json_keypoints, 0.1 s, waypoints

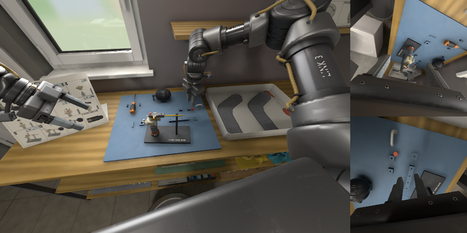R 556 -234 970, 0 0 -100, -96 -27 0, 28. L 461 211 1101, 0 -56 -83, 100 0 0, 87. Base. Head -16 50. Camera 125 -21 1400, 62 -18 -76, -28 -96 0
{"right": {"points": [555.6, -234.7, 1089.8, 578.4, -227.6, 969.8, 532.6, -240.7, 969.8]}, "left": {"points": [460.4, 278.3, 1200.1, 514.1, 211.6, 1100.6, 407.5, 211.1, 1100.5]}, "base": [0.0, 0.0, 0.000], "head": [-0.280, 0.865]}

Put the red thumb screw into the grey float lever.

{"right": {"points": [586.0, -259.5, 1038.4, 607.1, -247.5, 918.5, 565.6, -270.9, 918.3]}, "left": {"points": [460.8, 278.1, 1199.9, 514.0, 210.9, 1100.4, 407.4, 211.2, 1100.4]}, "head": [-0.270, 0.865]}
